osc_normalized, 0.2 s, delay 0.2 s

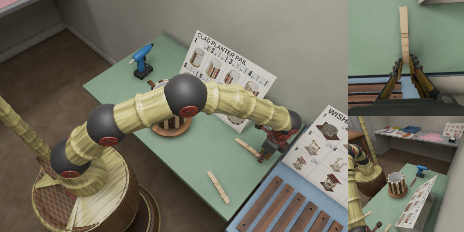R 604 -441 21, 0 0 -100, 100 -1 0, 19. Base. Camera 23 -472 1001, 40 38 -83, 69 -72 0

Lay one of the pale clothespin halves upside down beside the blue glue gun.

[-0.001, 0.010, 0.003, 0.000, 0.000, 0.000, 0.74, 0.000, 0.000, 0.000]
